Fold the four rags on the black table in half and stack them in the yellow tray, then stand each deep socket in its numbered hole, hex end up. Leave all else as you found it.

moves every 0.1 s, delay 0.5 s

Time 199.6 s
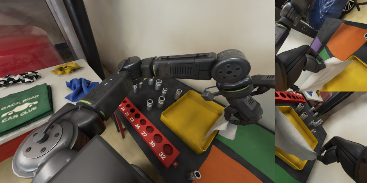C544 R616572321520597516437500578000t512534603i514546605m506538553r491536547l482535543e615536224 L578572290520597516437500577000t511466604i514454605m506462555r492465549l482465544e492549332 E536544

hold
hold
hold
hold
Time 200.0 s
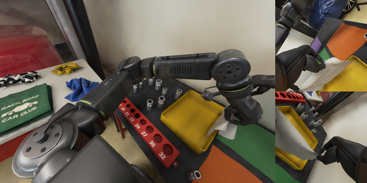C544 R616572321520597516437500578000t512534603i514546605m506538553r491536547l482535543e615536224 L578572290520597516437500577000t511466604i514454605m506462555r492465549l482465544e492549332 E536544

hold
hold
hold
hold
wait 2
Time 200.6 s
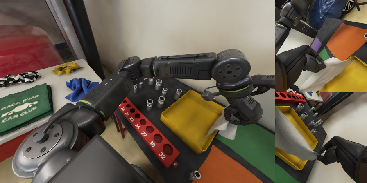C544 R616572321520597516437500578000t512534603i514546605m506538553r491536547l482535543e615536224 L578572290520597516437500577000t511466604i514454605m506462555r492465549l482465544e492549332 E536544

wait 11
R498499501 L498500501
R498500503 L497500503499500501500
R497501506 L497501506
R497502509 L496501509498500502500
R496502511 L495502512498500503500
R495503513 L494503513497501503500
R495504514 L494505514497501503500
R495506514 L494507513497501504500e493501503
